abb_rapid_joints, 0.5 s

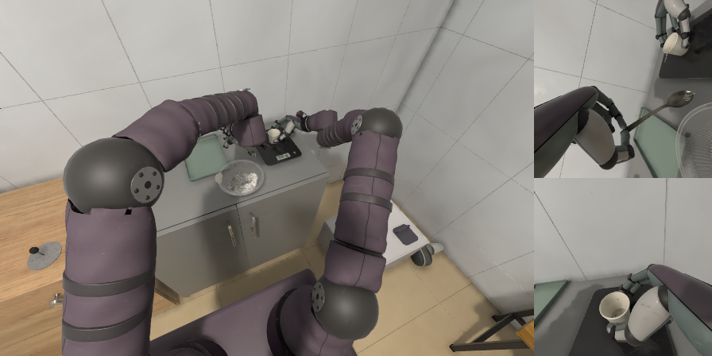R joints 29 46 -4 84 -105 -39 113, 740 -367 46, 18 72 -67, 97 -24 0, 40, tips 15 11 140, 24 67 141, 6 66 140, -9 33 67, -22 32 60. L joints -46 50 -8 77 101 -46 -129, 663 -135 164, 42 44 -79, -87 46 -21, 0, tips 17 -31 121, 17 -50 123, 7 -36 69, -9 -35 60, -22 -34 54. Torso joints 453. Camera 44 -33 692, 58 -25 -77, -39 -92 0
T_ROB_R: MoveAbsJ [29.3,45.5,-4.0,84.2,-104.7,-38.9,112.5], vmax, fine, tool0;
T_ROB_R: g_MoveTo 40.4;
T_ROB_R: Set_thumb [15.4,11.2,139.6];
T_ROB_R: Set_index [23.8,67.0,140.7];
T_ROB_R: Set_middle [6.0,66.2,140.1];
T_ROB_R: Set_ring [-8.9,33.0,67.1];
T_ROB_R: Set_little [-22.3,31.8,59.7];
T_ROB_L: MoveAbsJ [-46.1,49.6,-7.5,76.7,101.0,-45.7,-129.0], vmax, fine, tool0;
T_ROB_L: g_MoveTo 0.0;
T_ROB_L: Set_thumb [16.7,-30.8,121.1];
T_ROB_L: Set_index [17.5,-50.0,123.0];
T_ROB_L: Set_middle [6.9,-36.1,68.9];
T_ROB_L: Set_ring [-8.8,-34.5,60.3];
T_ROB_L: Set_little [-22.4,-33.9,54.4];
Set_torso [452.5];

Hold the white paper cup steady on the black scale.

T_ROB_R: MoveAbsJ [29.3,45.6,-4.0,84.2,-104.6,-38.8,112.5], vmax, fine, tool0;
T_ROB_R: g_MoveTo 37.8;
T_ROB_R: Set_thumb [15.3,13.6,139.1];
T_ROB_R: Set_index [23.6,65.9,140.4];
T_ROB_R: Set_middle [6.0,65.6,140.0];
T_ROB_R: Set_ring [-8.9,33.0,67.6];
T_ROB_R: Set_little [-22.3,31.8,60.0];
T_ROB_L: MoveAbsJ [-43.5,42.7,-7.4,91.0,108.8,-54.4,-122.4], vmax, fine, tool0;
T_ROB_L: g_MoveTo 0.1;
T_ROB_L: Set_thumb [17.2,-33.4,119.7];
T_ROB_L: Set_index [17.6,-47.1,120.6];
T_ROB_L: Set_middle [6.8,-36.2,68.9];
T_ROB_L: Set_ring [-8.8,-34.6,60.3];
T_ROB_L: Set_little [-22.4,-34.0,54.3];
